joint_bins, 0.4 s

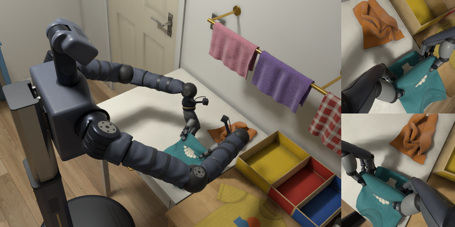R joints 64 43 -72 68 100 -87 23, 509 -232 888, -77 31 -56, 63 25 -73, 7, tips 16 36 124, 21 59 125, 4 58 125, -13 54 122, -28 54 109. L joints 61 5 -69 64 80 -78 62, 499 -113 888, -71 -43 -56, -67 15 73, 5, tips 16 -32 125, 21 -52 126, 4 -52 126, -12 -47 122, -28 -49 109. Torso joints 718. Base. Camera -176 -990 2095, 40 60 -69, 86 -50 6

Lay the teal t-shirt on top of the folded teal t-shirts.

128 113 126 99 130 118 118 0 128 128 128 128 128 128 128 128 128 128 128 128 128 128 128 127 118 131 99 137 123 112 0 128 128 128 128 128 128 128 128 128 128 128 128 128 128 128 128 128 128 128
